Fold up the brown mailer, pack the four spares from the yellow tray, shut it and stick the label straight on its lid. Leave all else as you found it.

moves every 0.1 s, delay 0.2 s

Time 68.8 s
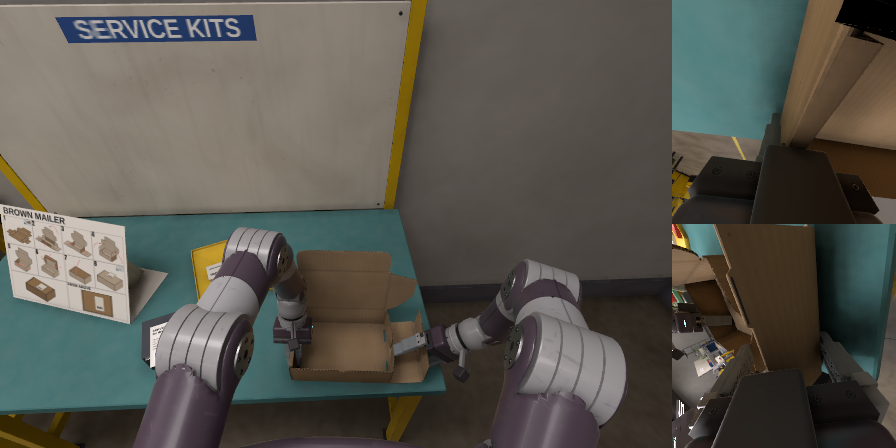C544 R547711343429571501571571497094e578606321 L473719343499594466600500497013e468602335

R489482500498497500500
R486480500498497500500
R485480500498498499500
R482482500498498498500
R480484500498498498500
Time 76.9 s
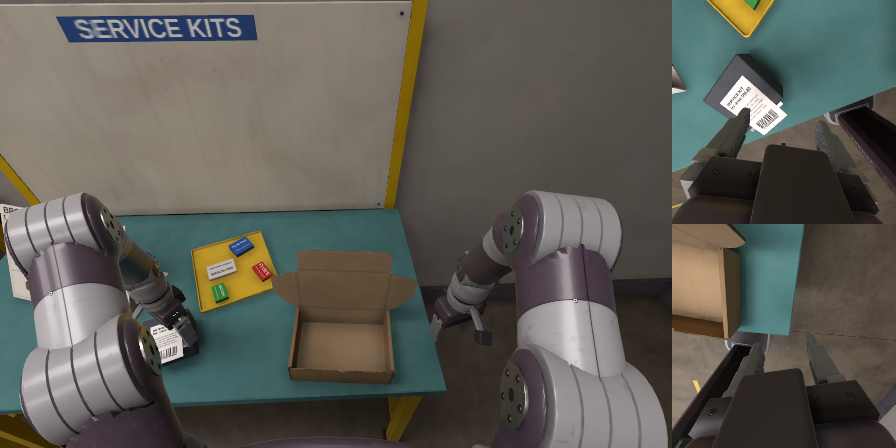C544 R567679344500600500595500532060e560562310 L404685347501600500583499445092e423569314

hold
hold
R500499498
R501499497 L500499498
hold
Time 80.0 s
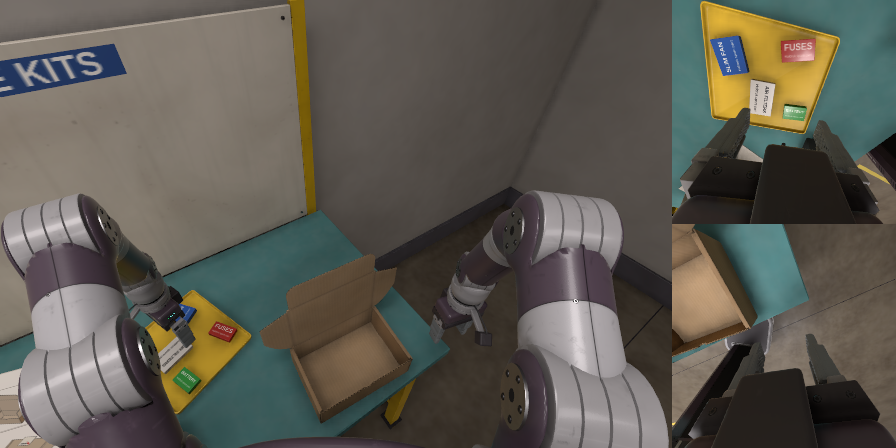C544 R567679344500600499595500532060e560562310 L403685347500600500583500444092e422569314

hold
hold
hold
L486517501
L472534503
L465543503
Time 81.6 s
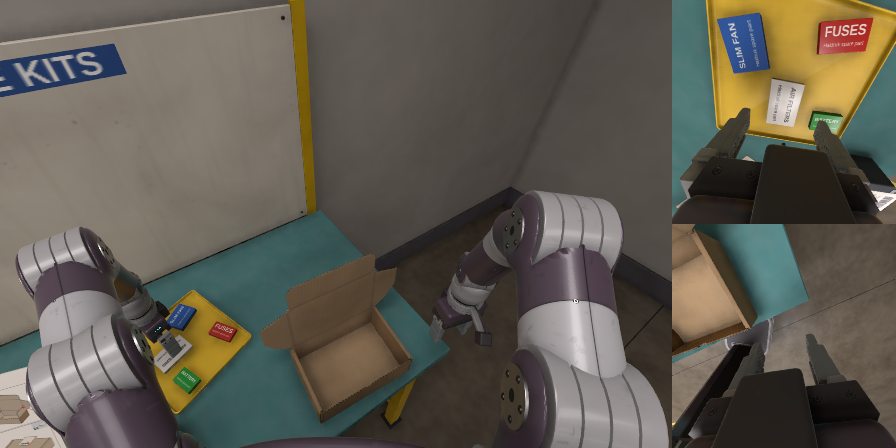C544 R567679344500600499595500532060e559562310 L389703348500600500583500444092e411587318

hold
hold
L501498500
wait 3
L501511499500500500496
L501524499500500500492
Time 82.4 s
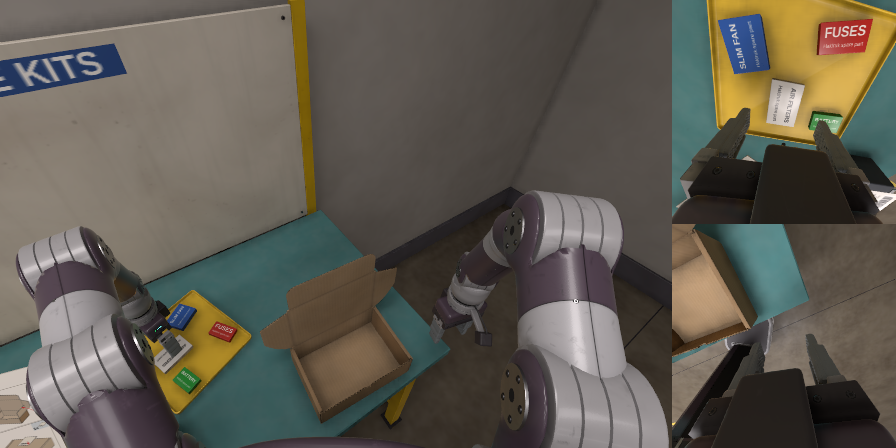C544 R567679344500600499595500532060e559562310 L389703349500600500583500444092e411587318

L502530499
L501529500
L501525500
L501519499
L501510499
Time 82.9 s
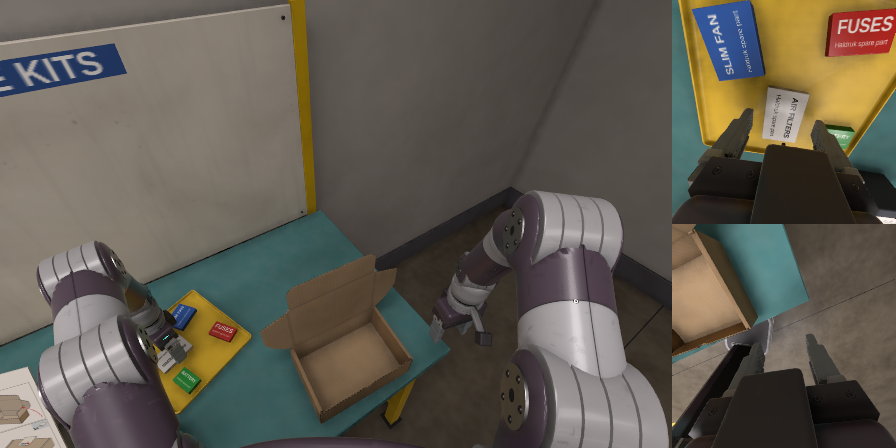C544 R567679344500600499595500532060e560562310 L389716349500600499583500444084e410596320

hold
hold
hold
L500499499500500500465
hold
hold
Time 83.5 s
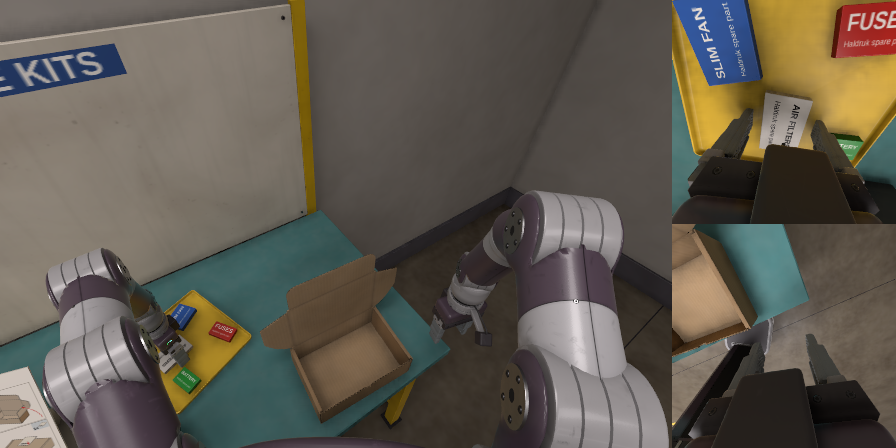C544 R567679344500600499595500532060e559562310 L389720349500600500583500444084e409601321

L501499499
hold
hold
L501499499500500500490
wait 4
L505477496500499500500
L510457491500497500500
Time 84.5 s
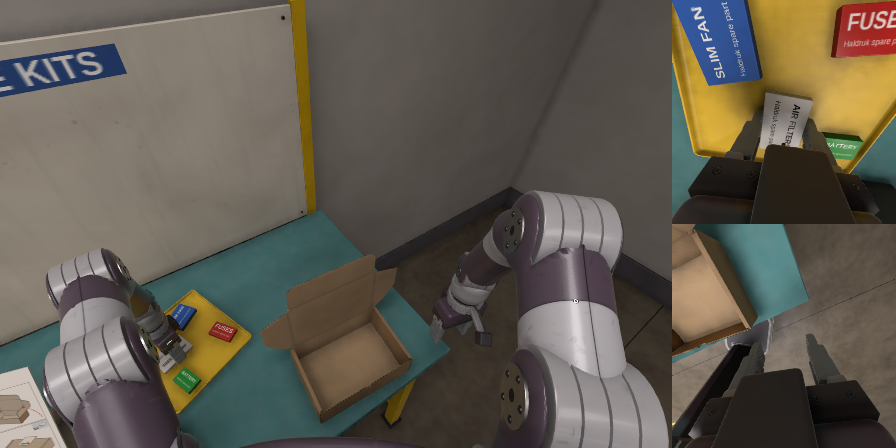C544 R567679344500600499595500532060e559562310 L389720349500600500583500444057e409601321

L520450484500494500500
L530457476500491500500
L537464471499489500500
L540471468499489499500
L542480466499489499500
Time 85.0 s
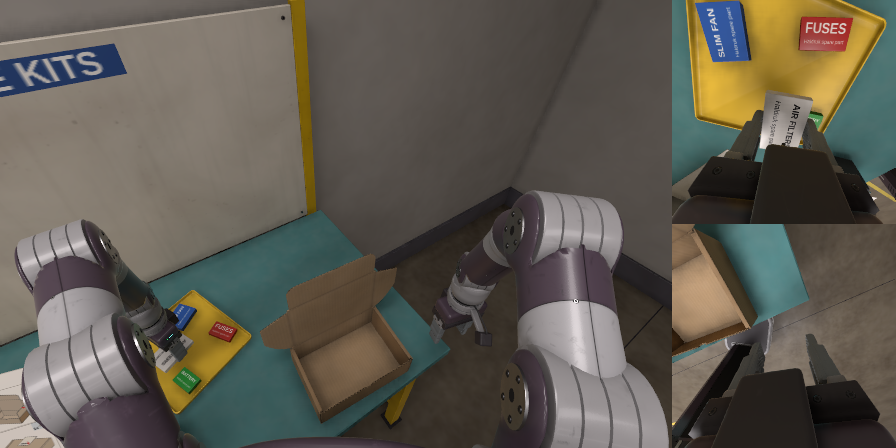C544 R567679344500600499595500532060e559562310 L398701342499600501588502453057e414582317

L544488465499489499500
L546493464499489499500
Re500500499 L546495463500489499500e521488499
Re500501498 L546496464500489500500e522491504
L547497466499489500500e528494505
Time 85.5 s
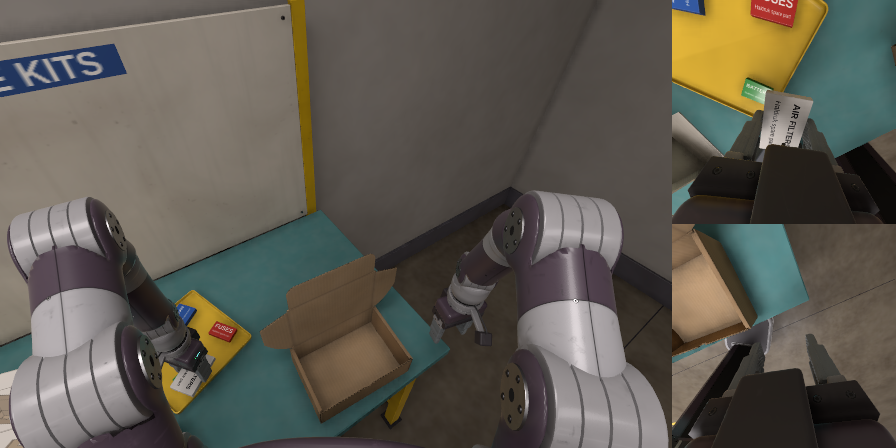C544 R567679344500600499595500532060e559562310 L421693325499600500596501472057e426568312

Re500501498 L549497472499489500500e536497505
L540498481500491499500
L521498491
L505499497
hold
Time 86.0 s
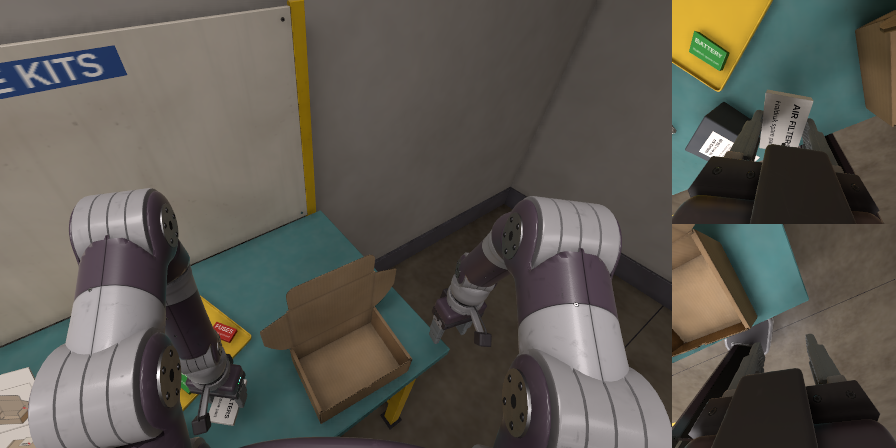C544 R566680344500600500595500532060e559564309 L442693311499600500599501489057e441566315

hold
hold
hold
L523499505500485500500
L545499511500471501500
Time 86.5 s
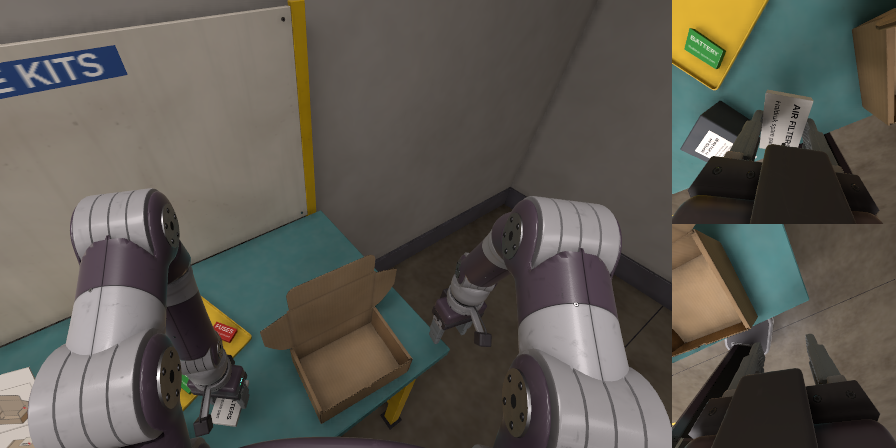C544 R567680344500600499595500532060e559564309 L443693311500600500599500489057e442566314

L557499509500465501500
L559499504500465499500
L557499507501473498500
L553499515501483499500
L550500524500492499500
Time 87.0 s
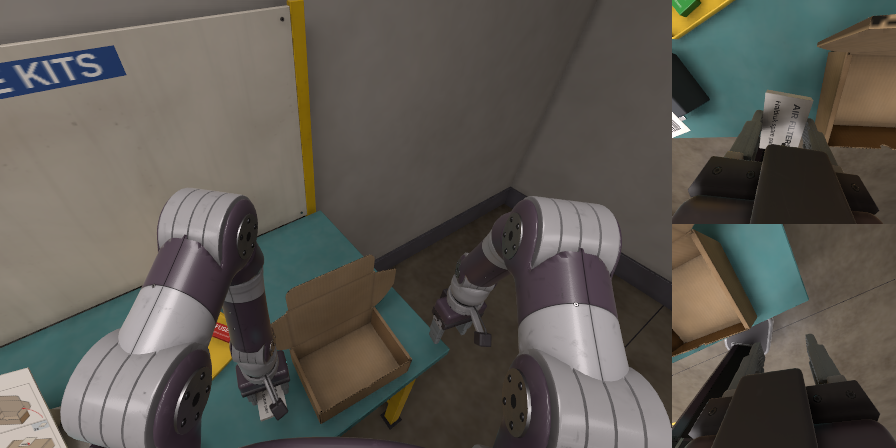C544 R566680344500600499595501532060e558564309 L467693315498600500592502539057e464566314

L548499531e527506496
Re501498504 L549498536e521508492
L549498534e521510497
L549499532e523513503
L548500533e522516506
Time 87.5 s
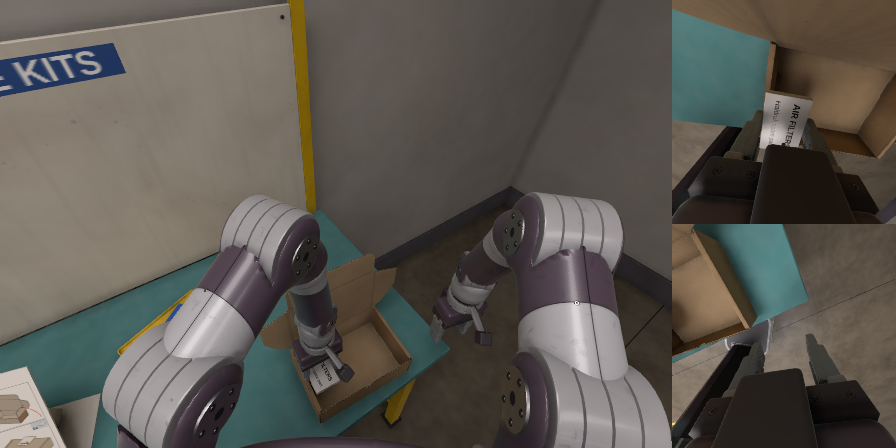C544 R566679344500600499595500532060e559563309 L493692329499600499587501548057e482567312

L548503533
L545509531
L533526523
L519544514
L508555505
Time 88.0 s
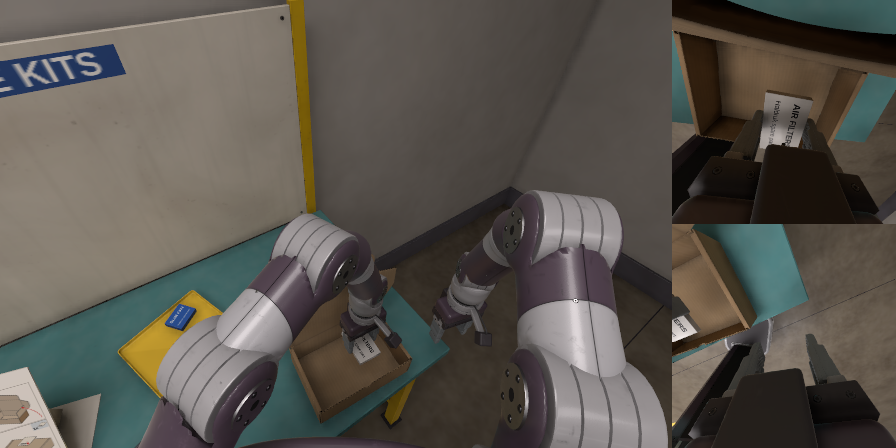C544 R566680344500600500595500532060e559562310 L517695346499600499587501549057e494577315

L502555501
L499542499
L498525499
L498511499
hold
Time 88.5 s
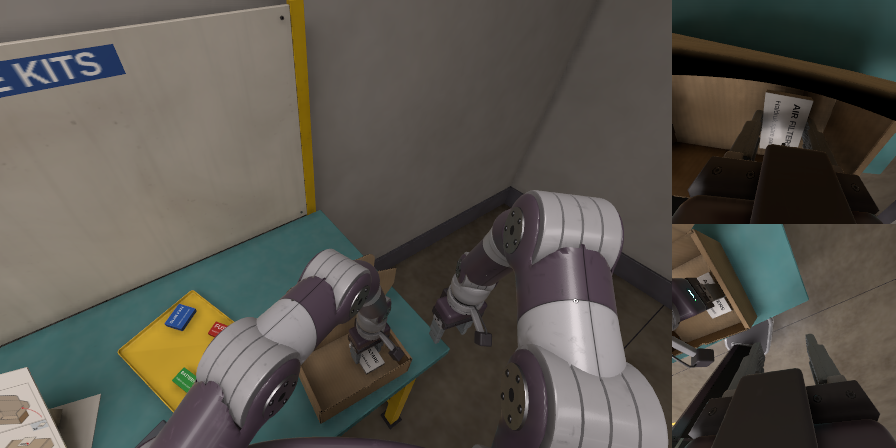C544 R566680344500600499595501532060e559562310 L521719348499600499588501548057e500600320

hold
hold
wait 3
L498501498
L498500498
hold
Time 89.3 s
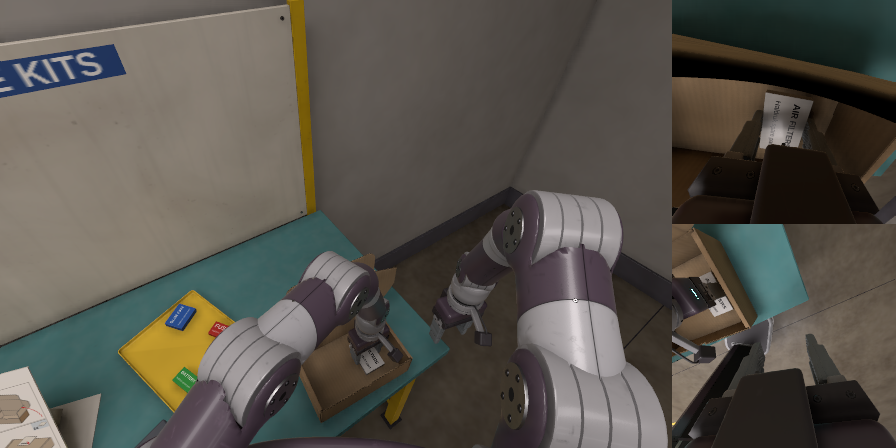C544 R566680344500600499595501532060e559562310 L521720349501600500587499548057e500602321

L498500498500500501518
hold
hold
hold
L499495499
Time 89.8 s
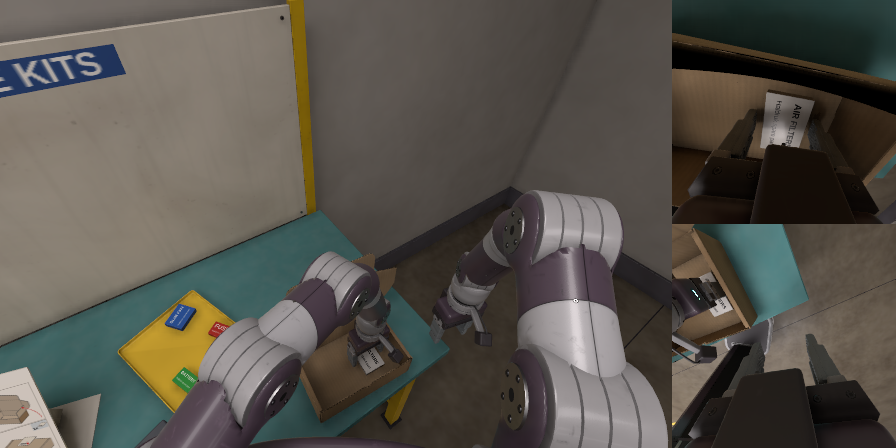C544 R566679344500600499595501532060e559562310 L521720348500600500587501549075e500602321

L499475499
L498453499
L497442498
L493444494
L479458484
L463474474499500500503
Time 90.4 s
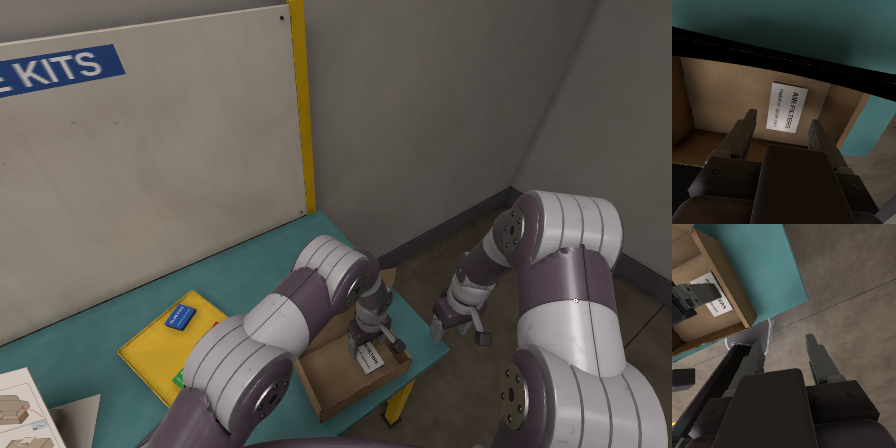C544 R566680344500600499595501532060e559562310 L520705348500600500587500549075e498588318

L454488468
L451495466
L451498464
L451499464
L450499465
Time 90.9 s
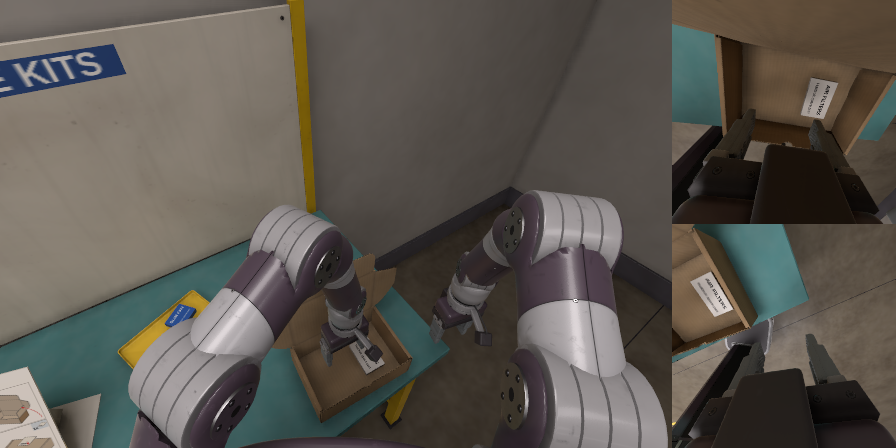C544 R566679344500600499595501532060e559562310 L503692336500600500587500548078e488571312

L449499466500500501503
Re500500499 L447499470500499500500e470494507
Re500501498 L445500476500498500500e464497513
Re500501498 L443500485499494500500e455499512
L442500493500489501503
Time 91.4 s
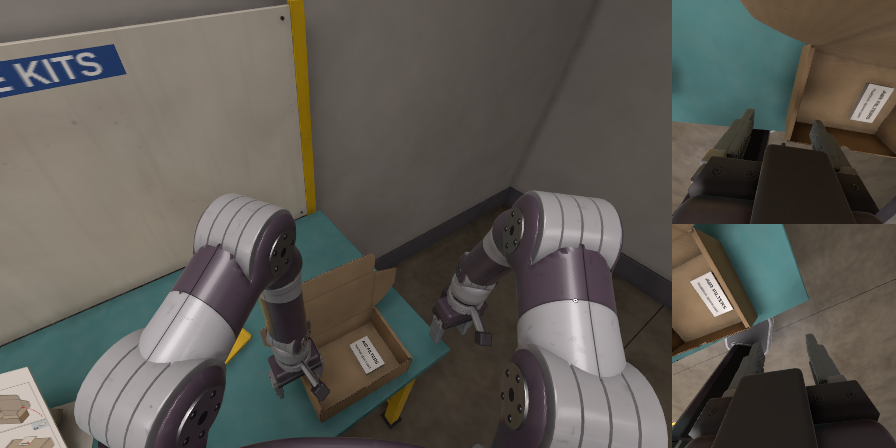C544 R566680344499600499595501532060e559563310 L477692319500600501587499549081e474566312

L442500500500487501500
L442501507500487501500
L444502516500487501500
L447502523500487502500
L452502531500487502500
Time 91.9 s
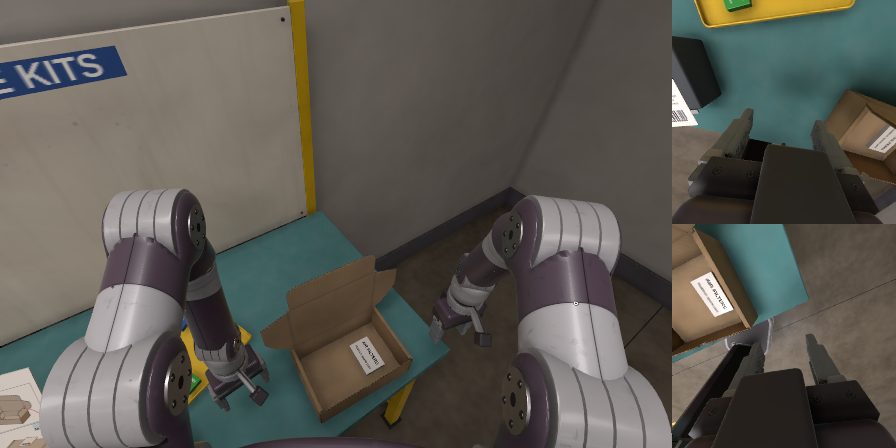C544 R567680344500600499595501532060e559564309 L447693317502600500578499563084e446566316

L456502538500486501503
L458502543500486500500
L459503545501487501503
L461504545501488501500
L462505545501488501500
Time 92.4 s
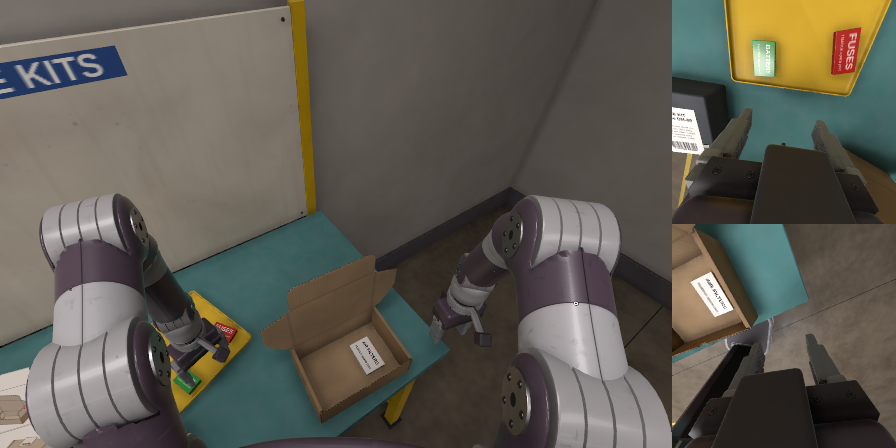C544 R567680344500600500595500532060e559564309 L423695333501600499560500580087e429570316

L462506545501489502500
L462507545501490504503
L462509545502491505500
L463510545503491505500
L463511544503492505500
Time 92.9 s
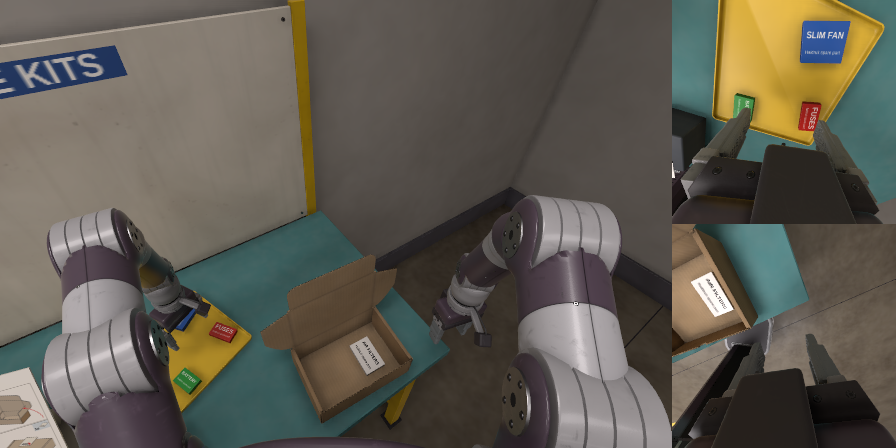C544 R567680344500600500595500532060e559563309 L403698356499600499543501590091e421583322

L465511541503493505500
L478507526502495504500
L492502510
hold
hold
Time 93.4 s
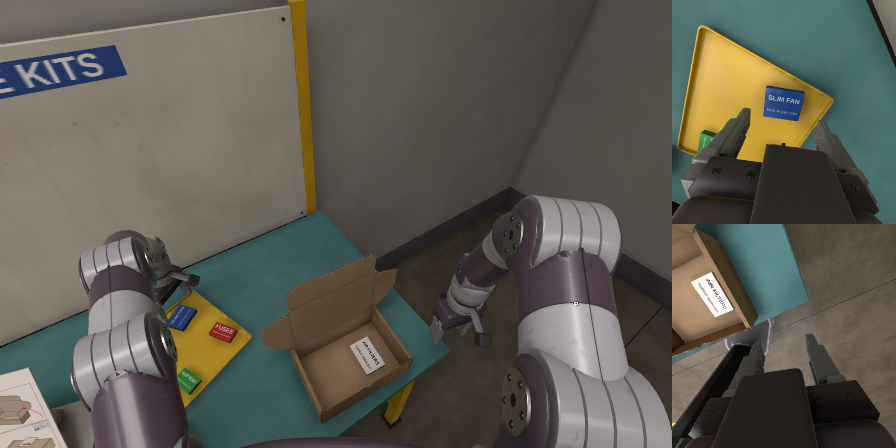C544 R567680344500600499595500532060e560563309 L386704376493600501530501595091e417603328

hold
hold
hold
L500499499
hold
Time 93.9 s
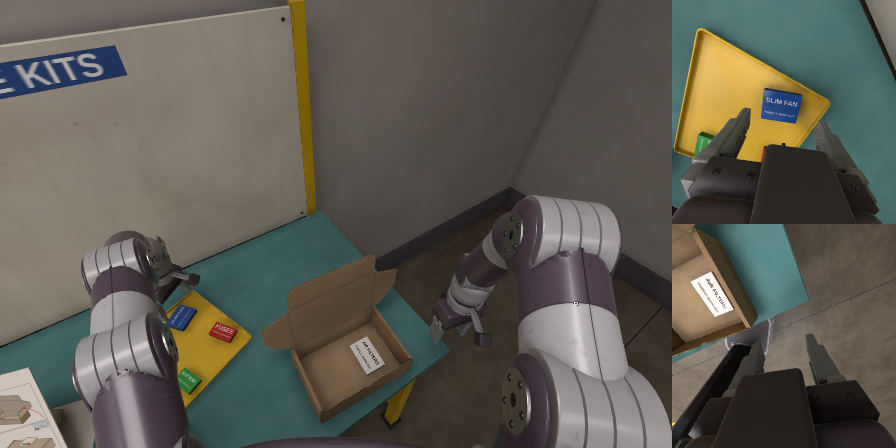C544 R567680344500600499595500532060e559563309 L386704377492600502530500595091e416603328

hold
hold
L500501498500515500500
L500504497501531500497
L500506496501538499500
L500506495500538499500
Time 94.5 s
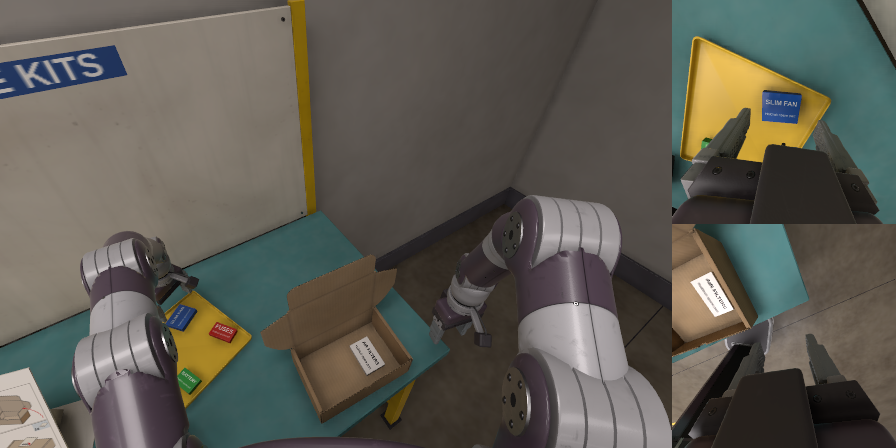C544 R567680344500600499595500532060e559563309 L385705377492600503543501590090e416603328

L500506495500537500500
L500506496500537500497
L500505497500538500500
L500505496501538500500
L499506496501538500500
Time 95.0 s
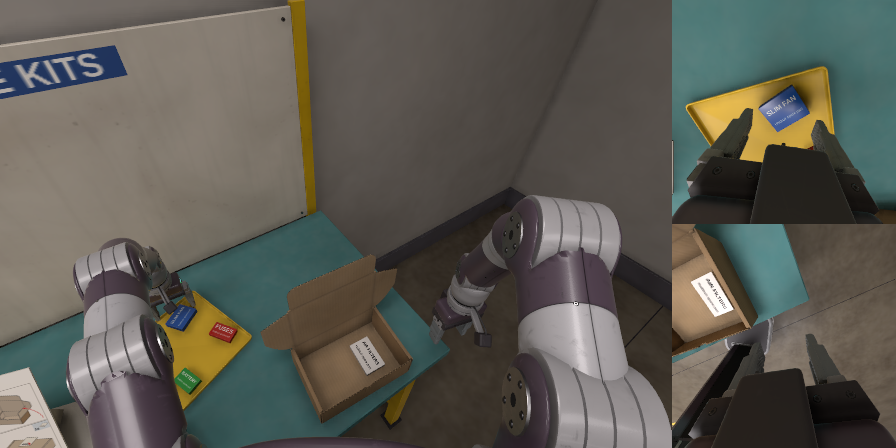C544 R567680344500600499595500532060e559563309 L385708375496600507591500542085e414604327

L500508496500537500492
L500514497500532500500
L500519497500525500500
L500521497500514500500
L500519498
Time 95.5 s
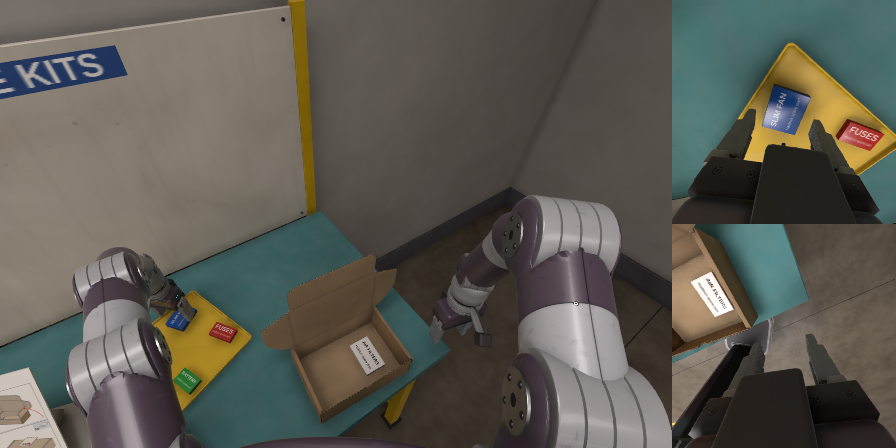C544 R567680344500600499595500532060e559563309 L385714374502600508598500480077e412608326

L501511499
L501503499
hold
hold
L501499499500500500472
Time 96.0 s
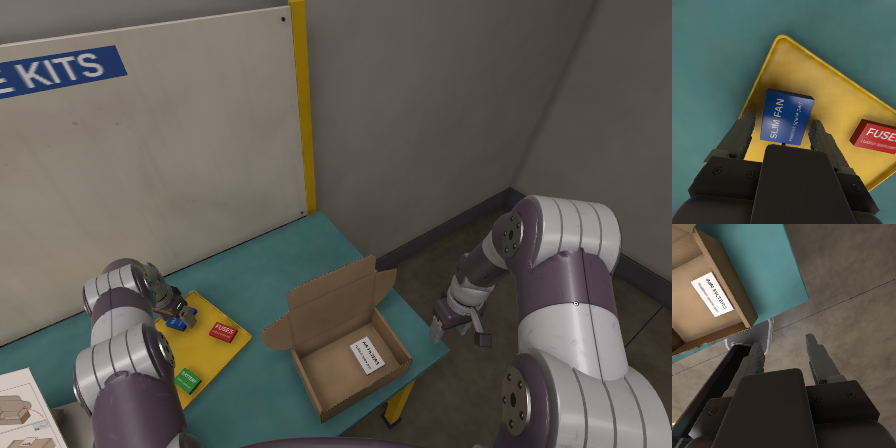C544 R567680344500600499595500532060e559563309 L385721373502600508596500472077e411616326

hold
hold
hold
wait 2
L505478494500499500490
L511458487499498500500
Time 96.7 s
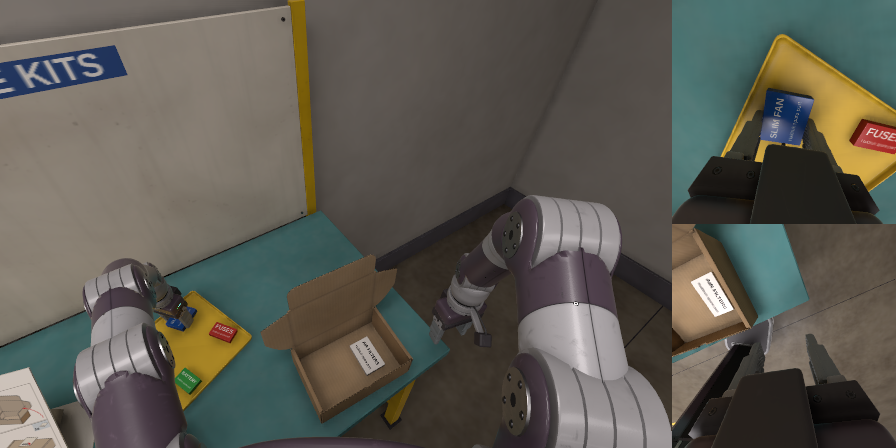C544 R567680344500600499595500532060e559563309 L385721373502600508596500472056e411616326

L520453477497496501500
L529463468495495501500
L534469463495495500500
L535472461495494500500
L535477459496492500500
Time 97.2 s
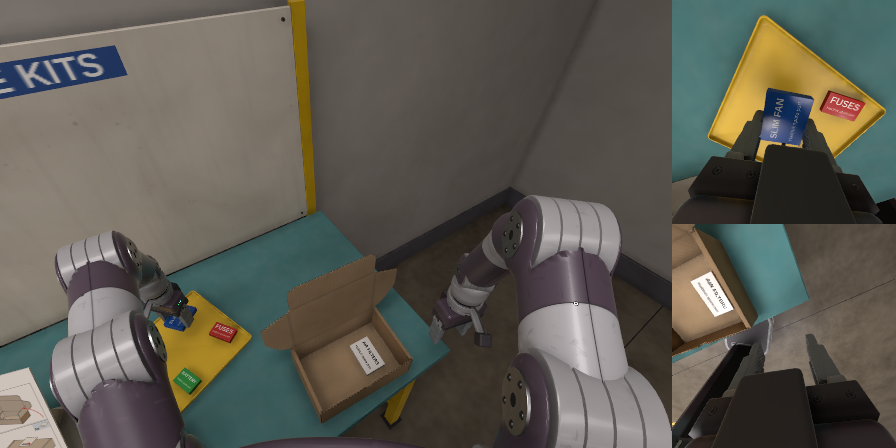C544 R567680344500600499595500532060e559563309 L394704363500600505598501478056e415594324

L537482459498490500500
L538488458499489500500
L539493457500488500500
L538496456501487499500
L539497456501487499500
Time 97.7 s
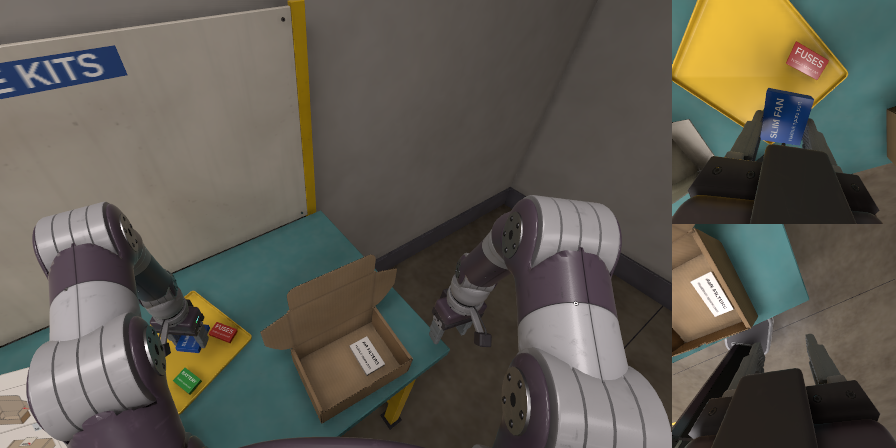C544 R567680344500600499595500532060e559564309 L412695343499600502600501495056e424574317

L540497459501487500500
L543497462501487500500
L546497467501487500500
L550497473501486500500
L553497480502486500500
